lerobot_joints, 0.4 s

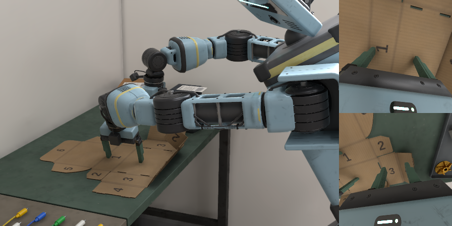R joints 125 27 -99 70 93 -82 45, 640 -189 88, 6 0 -100, -3 -100 0, 50. L joints 113 2 -92 41 101 -71 -55, 657 4 17, 0 -30 -95, -100 1 0, 105. Torso joints 340. Base. Camera -55 1475 680, 34 -89 -30, -94 -35 -1
{"right_j1.pos": 125.0, "right_j2.pos": 26.8, "right_j3.pos": -99.0, "right_j4.pos": 70.4, "right_j5.pos": 93.1, "right_j6.pos": -81.5, "right_j7.pos": 44.8, "right_grip.pos": 45, "left_j1.pos": 113.1, "left_j2.pos": 2.2, "left_j3.pos": -92.3, "left_j4.pos": 40.8, "left_j5.pos": 100.9, "left_j6.pos": -71.3, "left_j7.pos": -55.2, "left_grip.pos": 95, "t1.pos": 339.5, "forward.pos": 0.0, "left.pos": 0.0, "turn_left.pos": 0.0}

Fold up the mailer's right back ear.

{"right_j1.pos": 117.2, "right_j2.pos": 20.8, "right_j3.pos": -96.8, "right_j4.pos": 56.5, "right_j5.pos": 90.4, "right_j6.pos": -72.9, "right_j7.pos": 37.4, "right_grip.pos": 45, "left_j1.pos": 112.1, "left_j2.pos": 1.3, "left_j3.pos": -92.4, "left_j4.pos": 38.9, "left_j5.pos": 101.0, "left_j6.pos": -71.2, "left_j7.pos": -57.0, "left_grip.pos": 95, "t1.pos": 339.2, "forward.pos": 0.0, "left.pos": 0.0, "turn_left.pos": 0.0}
